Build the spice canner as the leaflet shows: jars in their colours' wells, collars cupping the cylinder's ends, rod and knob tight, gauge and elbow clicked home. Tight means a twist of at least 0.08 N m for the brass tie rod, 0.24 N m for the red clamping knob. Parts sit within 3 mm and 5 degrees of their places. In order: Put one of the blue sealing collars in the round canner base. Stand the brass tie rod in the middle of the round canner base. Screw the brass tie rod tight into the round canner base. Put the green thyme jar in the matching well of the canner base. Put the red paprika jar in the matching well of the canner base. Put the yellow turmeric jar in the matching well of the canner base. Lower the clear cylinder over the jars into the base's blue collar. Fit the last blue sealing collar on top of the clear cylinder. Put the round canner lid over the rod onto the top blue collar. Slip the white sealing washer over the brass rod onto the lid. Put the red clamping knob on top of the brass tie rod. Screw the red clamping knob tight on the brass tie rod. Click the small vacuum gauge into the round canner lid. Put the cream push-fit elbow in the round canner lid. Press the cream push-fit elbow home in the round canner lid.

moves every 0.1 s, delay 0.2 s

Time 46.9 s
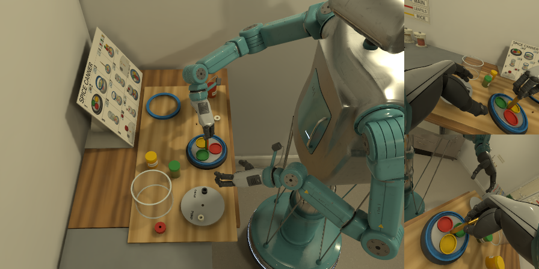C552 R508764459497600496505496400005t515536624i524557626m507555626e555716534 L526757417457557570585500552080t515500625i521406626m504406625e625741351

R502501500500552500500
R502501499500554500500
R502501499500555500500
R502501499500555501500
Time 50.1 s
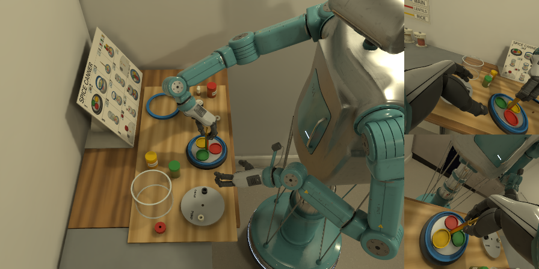C552 R507764459504600494588494453008t515535625i525558626m507559626e541706505 L526757416457557570585500552080t515500625i521406626m504406625e625741351

R500501500t501508498i499496499m499498499
Rt501513497i499493498m499497498
Rt502518495i499491498m499495497
R500500500500505500500t501515495i499492497
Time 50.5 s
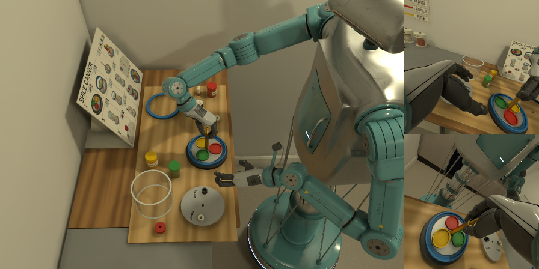C552 R508764459503600495589495454007t515535625i524557626m506557626e541706505 L526757417457557570585500552080t515500625i521406626m504406625e625741351

R500501500500524500500
R501501501500543500500i498492497
R502501501500552500500t502514495m500494497e525521557
R502501501500554500500t504514495i497492497
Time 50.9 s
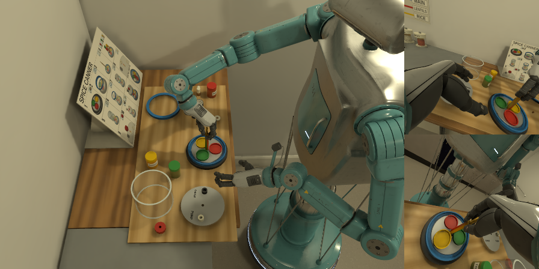C552 R507764459501600494570495428004t513537624i525556626m506557625e544710516 L526757417457557570585500552080t515500625i521406626m504406625e625741351

R501501500500554500500
R501500500499554500500
R502500499499553500500
R502501499499552500500e530522513
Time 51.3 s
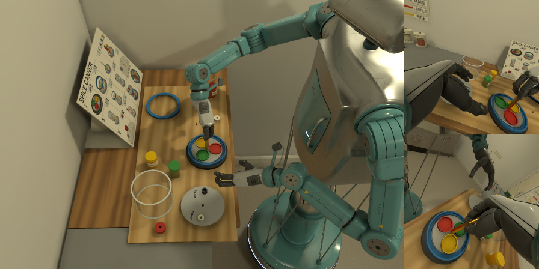C552 R508764459497600496499496400004t513538624i524556626m506557625e557717535 L526757417457557570585500552080t515500625i521406626m504406625e625741351

R501501498499553500500
R501500498500554500500t506514496
R500500498500554500500
R500500498500555500500
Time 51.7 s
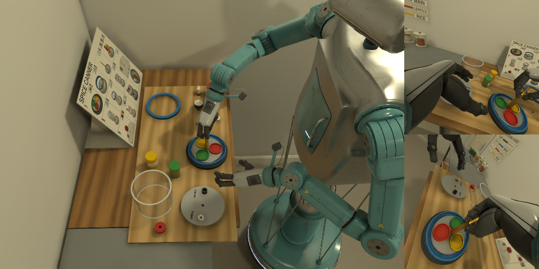C552 R508764459495600499430496428004t513537624i524556625m506557625e567726536 L526757417457557570585500552080t515500625i521406626m504406625e625741351

R500500498500555500500
R499500498500555500500t505511497i499494498m500495498
R499500498501555500500t502504499i500498499m500498499
R499500498501551500500t500499500i500501500m500501500
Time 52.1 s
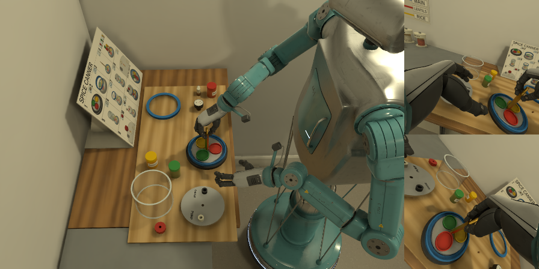C552 R508764459496600502400496499004t513537625i524555625m506557625e572737518 L526757417457557570585500552080t515500625i521406626m504406625e625741351

R500500499501535500500i499502500m500502500
R500500499501517500500t500498500i500503500m500502500
R500500500501503500500i500503500m500502500
R500500500501492500500t501494500i500507500m500506500
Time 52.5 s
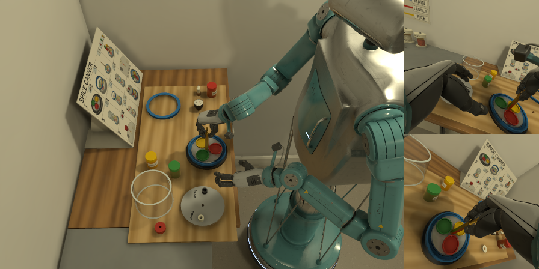C552 R508764458497600504413495549008t512535625i524557625m506559625e572739501 L526757416457557570585500552080t515500625i521406626m504406625e625741351

R500501500500473499500t502491500i500511500m500510500
R501501501500456499500t502493500i499508500m500508500e501497550
R501500502500448500500m500504500
R501500502499446500500t501499500
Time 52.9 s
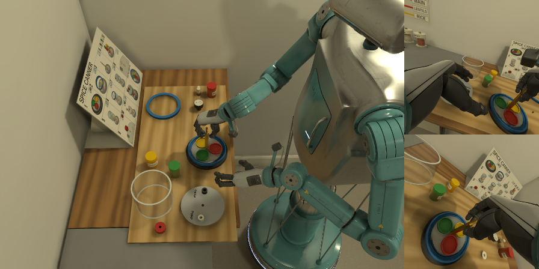C552 R508764458496600504401495517024t514527625i524567625m506567625e573739512 L526757416457557570585500552080t515500625i521406626m504406625e625741351

R500500501499445500500
R500500501499445500500
R500500501499446499500
R499500501499446499500
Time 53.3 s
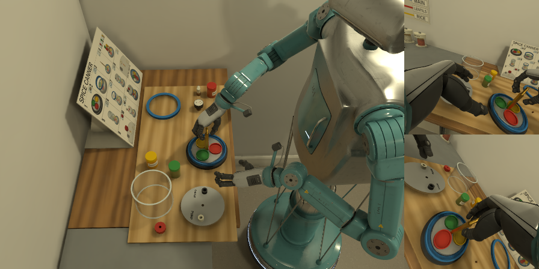C552 R508764459494600500419495442026t515526625i523568625m506568625e570730533 L526757417457557570585500552080t515500625i521406626m504406625e625741351

R498499501499446500500
R498499502499446500500
R498499501499446499500
R498498499499446499500t500504500i500497500m500497500
